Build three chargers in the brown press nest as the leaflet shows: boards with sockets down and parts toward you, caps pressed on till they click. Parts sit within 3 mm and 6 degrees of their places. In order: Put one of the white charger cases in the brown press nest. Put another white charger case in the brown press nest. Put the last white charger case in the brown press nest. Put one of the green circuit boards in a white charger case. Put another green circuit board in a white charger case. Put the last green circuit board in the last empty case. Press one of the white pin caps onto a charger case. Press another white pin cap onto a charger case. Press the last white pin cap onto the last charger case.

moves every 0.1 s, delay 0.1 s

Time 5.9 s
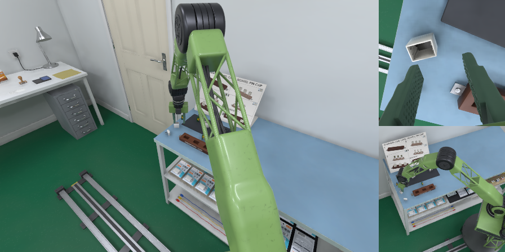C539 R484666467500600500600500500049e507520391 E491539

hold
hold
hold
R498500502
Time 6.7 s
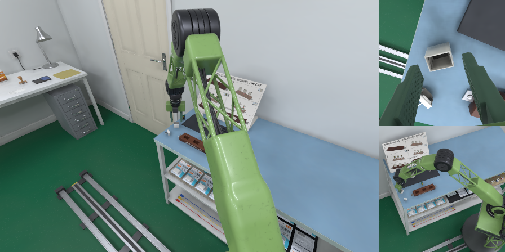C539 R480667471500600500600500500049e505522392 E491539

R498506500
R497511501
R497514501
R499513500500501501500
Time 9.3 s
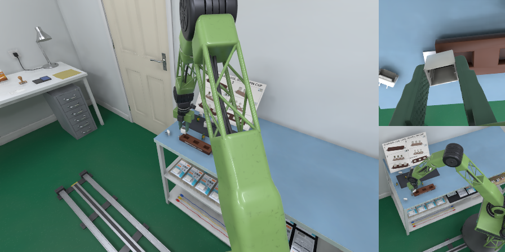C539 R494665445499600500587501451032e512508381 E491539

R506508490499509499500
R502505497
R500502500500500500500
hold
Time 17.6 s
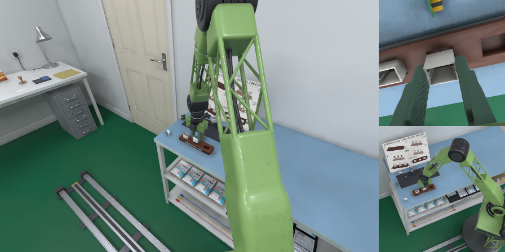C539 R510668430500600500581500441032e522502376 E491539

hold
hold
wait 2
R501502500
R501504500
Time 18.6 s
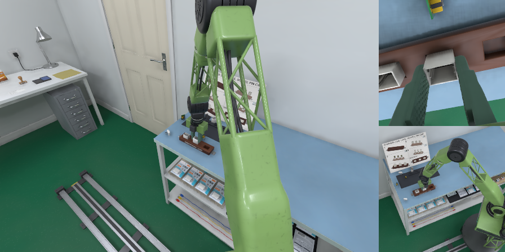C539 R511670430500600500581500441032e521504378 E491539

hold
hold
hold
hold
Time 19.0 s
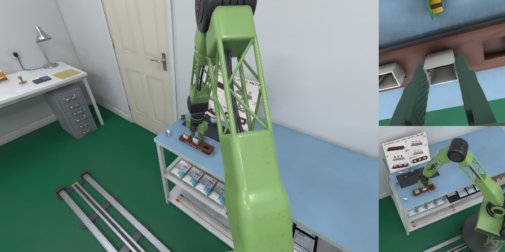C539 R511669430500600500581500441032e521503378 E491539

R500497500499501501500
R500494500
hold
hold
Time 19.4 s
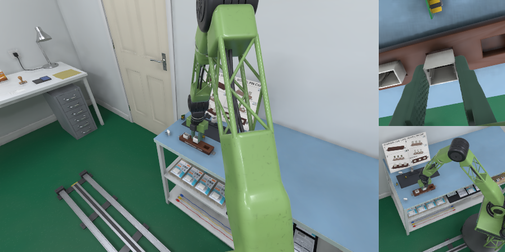C539 R511668430499600500580501440032e522503377 E491539

hold
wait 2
R500501500
R500503500
R500505500500499500500
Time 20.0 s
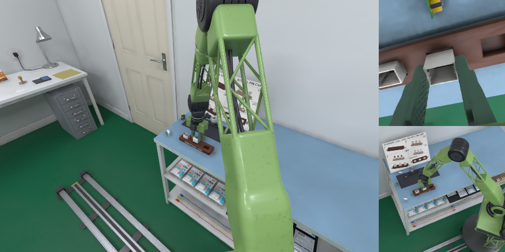C539 R511668430499600500580501441032e522503377 E491539

R500505500
R500505500
R500505500
R500506500
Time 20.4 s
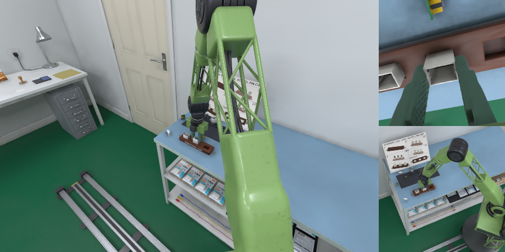C539 R511670430499600500581501441032e522504379 E491539

R500506500
R500504500
hold
hold
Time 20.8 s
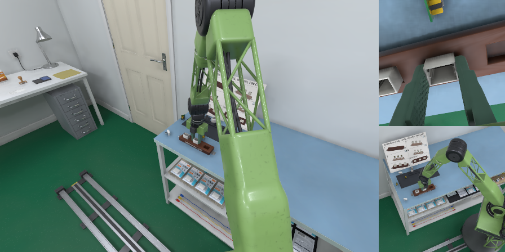C539 R511672430499600500581501441032e521505380 E491539

R500501500500500500515
hold
hold
hold
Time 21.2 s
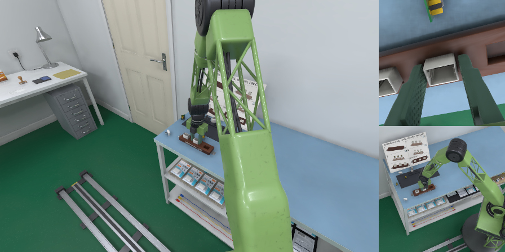C539 R511673430499600500581501441045e521506380 E491539

hold
hold
R500488500
R501477502500499500500
R506477509500490500500
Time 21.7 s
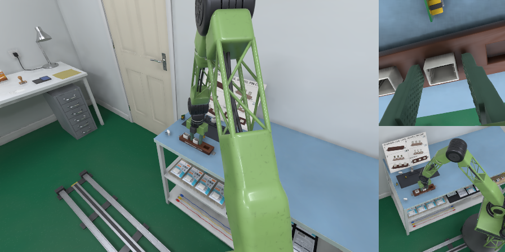C539 R511671430499600500581501441047e522504378 E491539

R513486521500480499503
R521492535500474499503
R527493545500471500500
R531496549500470500500
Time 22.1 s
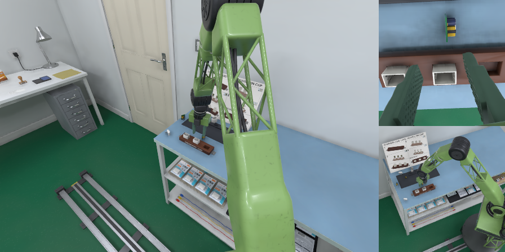C539 R517663442500600499595500470050e529504380 E491539

R531497549500471500500
R530499550501472500500
R531502550501471500500
R531504549501470500500
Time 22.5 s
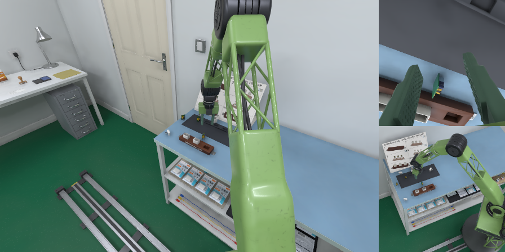C539 R529662461500600499600501508050e535510387 E491539

R529506547501470500500
R521507535501474499500
R513508522501480499500
R506506510501489500500
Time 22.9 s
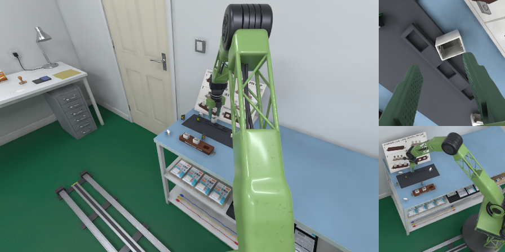C539 R541664480500600499587501550050e542521397 E491539

R502505503
hold
hold
hold
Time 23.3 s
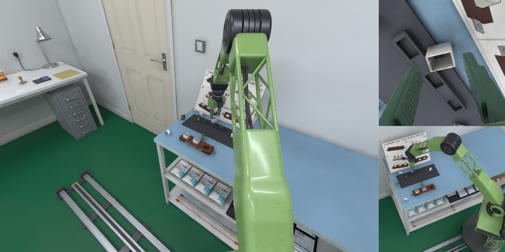C539 R542666483500600500581500558050e544523399 E491539

hold
R499505500
R499511500
R499513500
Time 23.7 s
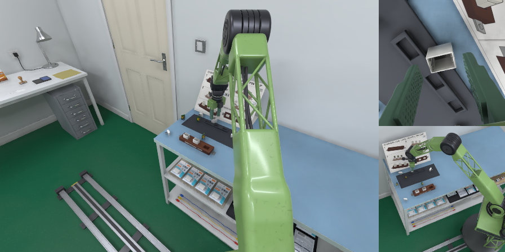C539 R542668483500600500582500558050e543523399 E491539

R500512500
R500509500
R500507500
R500503500
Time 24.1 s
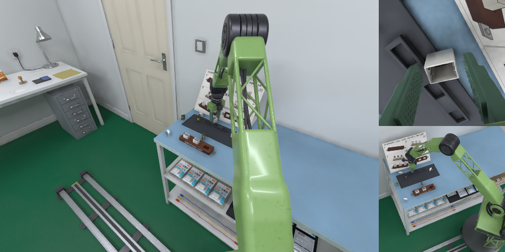C539 R542672483500600500582500558050e543526402 E491539

R500502500
R500501500500500500475
hold
hold
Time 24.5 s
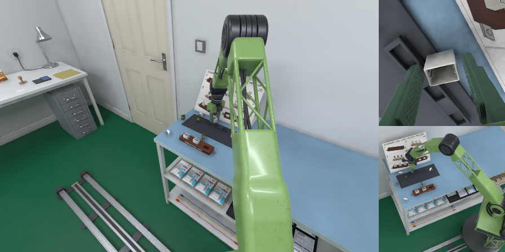C539 R542673483500600500582500558043e543527402 E491539

hold
hold
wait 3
R500492500
R499485498500502500500
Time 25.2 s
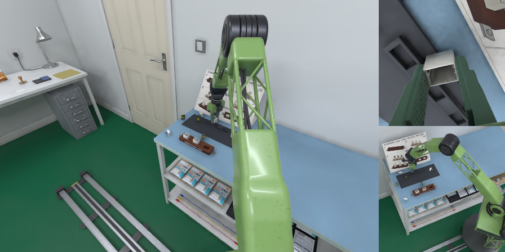C539 R542673483500600500582500558032e543527402 E491539

R497480488500510500500
R493481476499519500500
R488482460499525500500
R485487447500529500500
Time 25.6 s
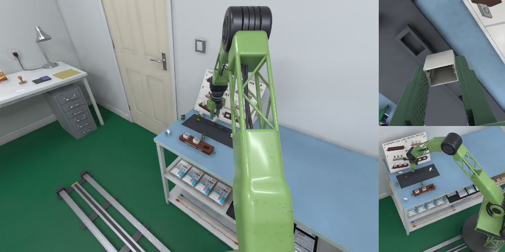C539 R541665477500600500590500545032e542520396 E491539

R484492441500530500500
R483495440499529500500
R482499440499528500500
R483501439499528500500
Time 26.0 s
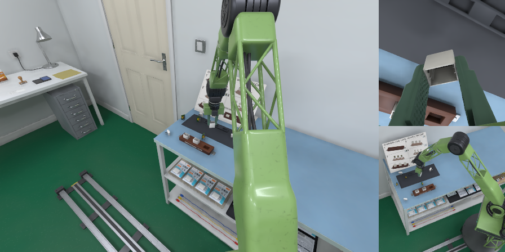C539 R534661453500600501600500502032e538506383 E491539

R483505440499530500500
R484508444499530501500
R488512458499526501500
R493514474499520500500
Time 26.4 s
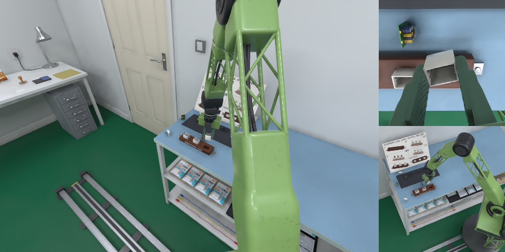C539 R527663427500600500591500458032e533498373 E491539

R496512488499511500500
R498506496
hold
R500501500500500500500
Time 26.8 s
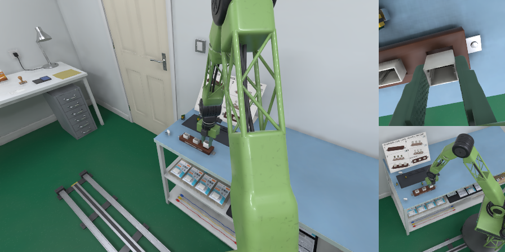C539 R525668420500600500581500441032e531499374 E491539

hold
hold
hold
R501501501
R501502501
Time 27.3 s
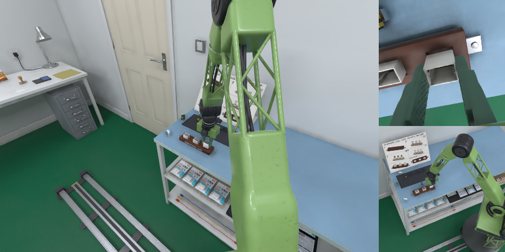C539 R525668420500600500581500441032e531499374 E491539

R500504501
R500505500
R500506500
R500500500
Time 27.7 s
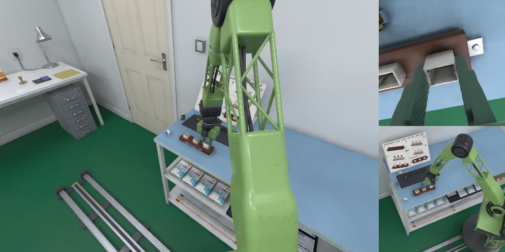C539 R525669420500600499581500441032e531500375 E491539

hold
hold
hold
hold
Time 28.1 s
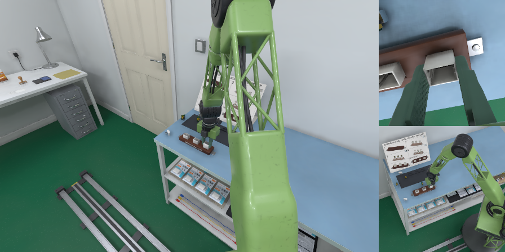C539 R525669420500600500581500441032e531500375 E491539

hold
R500497500
R501494500501501500500
hold
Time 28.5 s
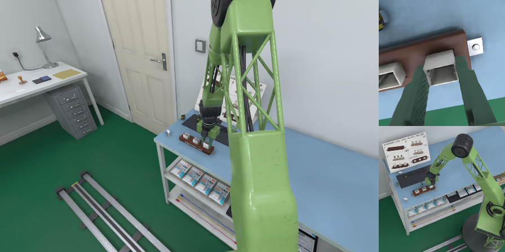C539 R525669420500600500581500441032e531499375 E491539

hold
hold
hold
hold
R499501499
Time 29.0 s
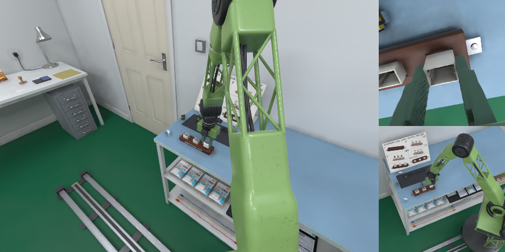C539 R525668420500600500580500441032e531499374 E491539

R498503499499499500500
R499504500
R500505500
R500505500
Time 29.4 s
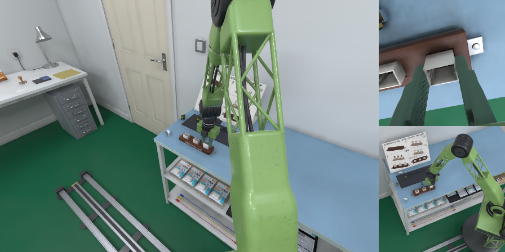C539 R525669420500600499581500441032e531500375 E491539

R499506500
R500506500
R500506499
hold
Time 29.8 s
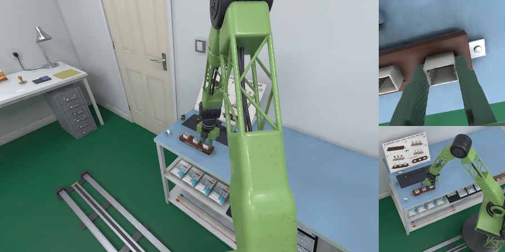C539 R525672420500600500581500441032e530501377 E491539

hold
hold
R500500500500500500515
hold
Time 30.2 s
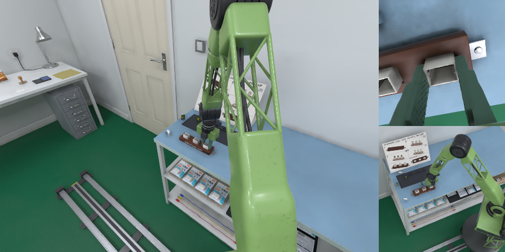C539 R525672420500600500581500441032e530502377 E491539

hold
hold
hold
hold
R500489500
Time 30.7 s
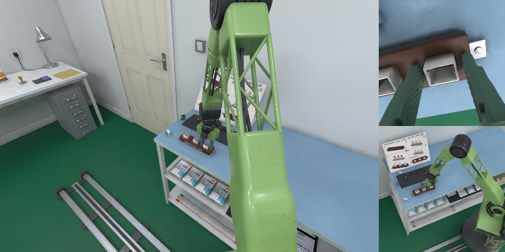C539 R525672420500600500581500441047e530502377 E491539

R500478500500498500500
R499479503500490500500
R499487507500479500497
R498491514500469500500
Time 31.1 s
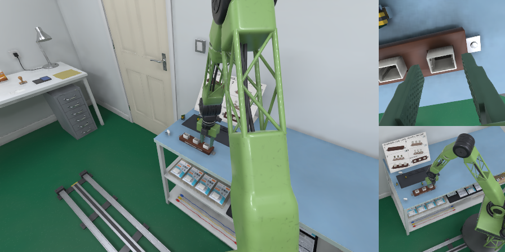C539 R524665421500600500587500451047e531497372 E491539

R497491519500463500500
R497495524500460500500
R497498525500459500500
R497500524500459500500
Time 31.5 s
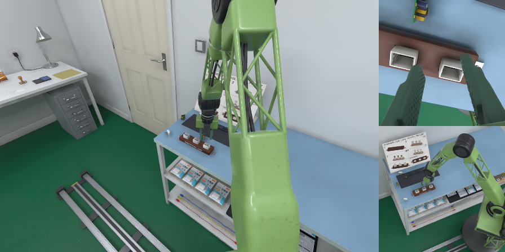C539 R523662428500600500600500498044e531498372 E491539

R496502524500460500500
R496503523500460500500
R497505521501461500500
R498508514501469500500
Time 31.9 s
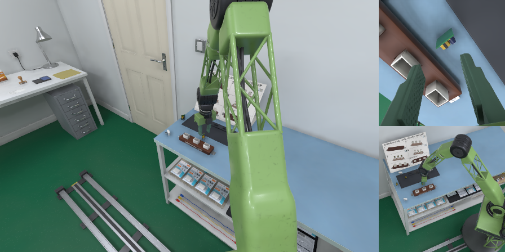C539 R522663439500600500583500556044e530502377 E491539

R499508507500478500500
R500505503500489500500
R500503501
R500502500
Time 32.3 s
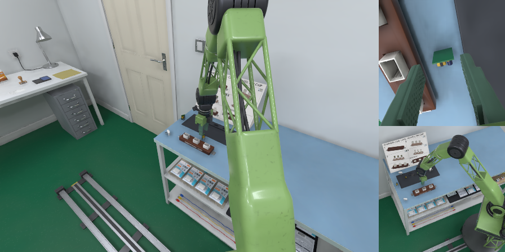C539 R521666443500600500558500581044e529505381 E491539

R500501500500500500500
hold
hold
R500504500
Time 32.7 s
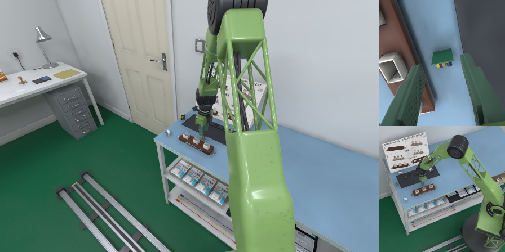C539 R521666443500600500558500581044e529505381 E491539

R501508500
R501510500
R500508500
R500506500
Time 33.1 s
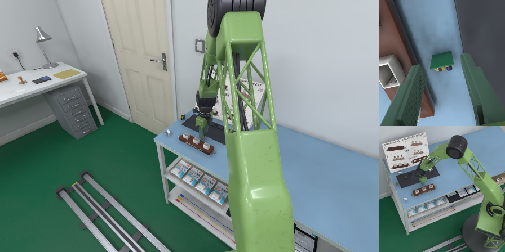C539 R521670443500600500558500581044e529507383 E491539

R500504500
R500503500
hold
hold
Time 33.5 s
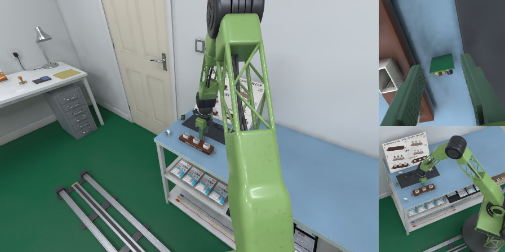C539 R521671443500600500558500581044e529508384 E491539

R500500500500500500478
hold
hold
hold
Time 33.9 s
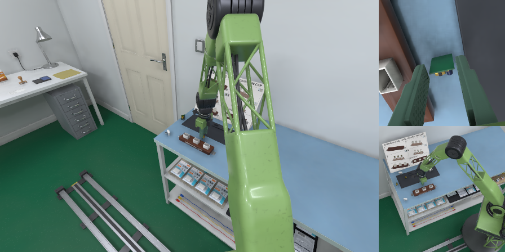C539 R521671443500600500558500581028e529508385 E491539

hold
hold
R500500500500500500493
R500500500500500500504
hold
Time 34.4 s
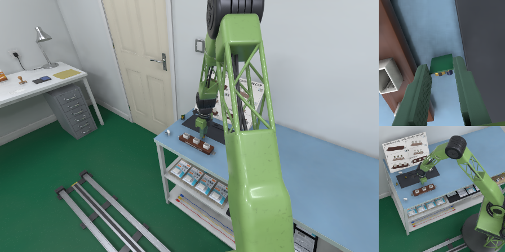C539 R521671443500600500558500581028e529508385 E491539

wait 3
R500493500
R500485499500502500500
R501480496500511500500
R501480494500521500500
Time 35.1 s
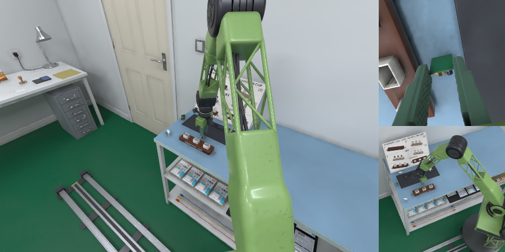C539 R521668443500600500559500581028e529506382 E491539

R502482487500530500500
R503484481500537500500
R504487478500540500500
R504490477500540500500
